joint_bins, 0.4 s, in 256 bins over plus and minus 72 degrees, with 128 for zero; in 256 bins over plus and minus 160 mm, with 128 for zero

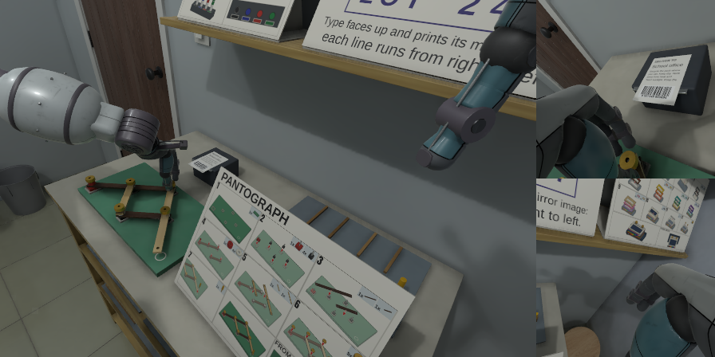R joints 149 38 -81 117 -92 115 -78, 590 -99 522, 0 -1 -100, 87 -50 0, 119, tips 21 -14 152, 30 130 154, 6 130 155. L joints 74 98 -67 124 44 -74 105, 513 619 69, 2 -2 -100, -44 -90 1, 27, tips 21 -34 153, 34 -82 154, 9 -82 154. Torso joints 434. Base. Camera 334 -136 609, 48 66 -58, 83 -56 6

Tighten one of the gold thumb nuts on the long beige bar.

128 128 128 128 128 128 128 255 128 128 128 128 128 128 128 128 128 128 125 130 127 129 119 135 58 128 128 128 128 128 128 128 128 128 128 128 128 128
